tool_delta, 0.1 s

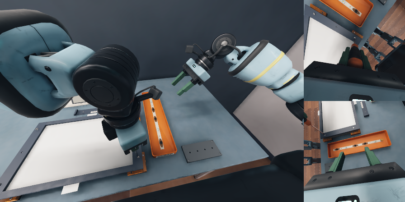R 113 275 363, -64 76 -11, -18 -1 98, 62. L -56 284 125, -1 100 1, 47 1 -88, 29. Base. Head -10 45. Camera 489, 0 70 71, 100 0 0

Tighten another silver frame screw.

R500500500500500500500 L501502500500501440471 B500500500
